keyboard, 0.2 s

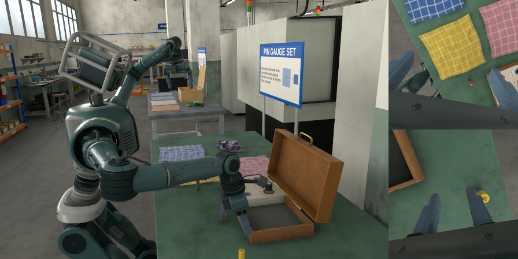R 130 516 799, 26 96 2, 4 1 -100, 38. L -77 180 1526, 9 98 19, 90 0 -44, 110. Base. Camera 634, -1 26 97, 100 5 0

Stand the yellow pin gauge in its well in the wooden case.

R> a9 f13 s29 e2
